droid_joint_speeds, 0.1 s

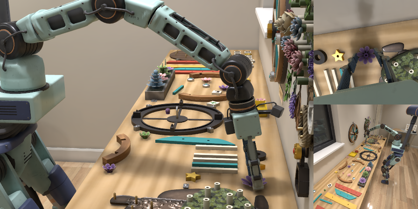R joints 22 66 10 56 -5 48 -23, 709 -189 828, 19 3 -98, 12 -99 0, 61. Torso joints 372. Base. Camera 645 -1358 1368, -15 95 -29, 99 15 -3

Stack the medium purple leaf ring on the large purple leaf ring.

[0.01, -0.12, 0.01, 0.04, 0.01, 0.07, 0.00, 0.57, 0.002, 0.000, 0.000, 0.00]
